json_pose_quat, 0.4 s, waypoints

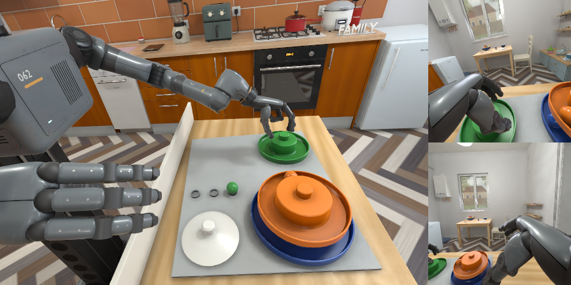R 427 -356 348, 54 54 -64, 84 -37 40, 96, tips 17 -13 122, 29 106 123, 6 107 125, -18 107 121. L 731 57 132, 25 -40 -88, -95 -28 -14, 50, tips 17 -13 124, 27 -80 125, 6 -80 125, -13 -40 67. Camera 565 -531 531, -7 81 -59, 99 1 -10
{"right": {"position": [0.427, -0.356, 0.348], "rotation": [0.051, -0.713, -0.559, -0.420], "gripper": 0.096, "thumb": [0.017, -0.013, 0.122], "index": [0.029, 0.106, 0.123], "middle": [0.006, 0.107, 0.125], "ring": [-0.018, 0.107, 0.121]}, "left": {"position": [0.731, 0.057, 0.132], "rotation": [0.083, 0.768, -0.592, 0.229], "gripper": 0.050, "thumb": [0.017, -0.013, 0.124], "index": [0.027, -0.080, 0.125], "middle": [0.006, -0.080, 0.125], "ring": [-0.013, -0.040, 0.067]}}

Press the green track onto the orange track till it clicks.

{"right": {"position": [0.427, -0.355, 0.348]}, "left": {"position": [0.737, 0.140, 0.123], "rotation": [0.099, 0.811, -0.530, 0.226], "gripper": 0.051}}
